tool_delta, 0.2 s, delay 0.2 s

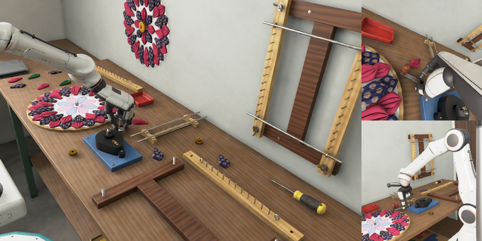R -209 703 1147, -1 100 1, 99 1 16, 10, tips 21 45 177, 23 87 178, 10 64 89, -14 61 79, -31 59 72. Base. Camera 1524, 3 50 86, 100 -5 0

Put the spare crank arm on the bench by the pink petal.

R499499504501500500499t500499500i500500500m500500501r500500500l501500500 B500500500
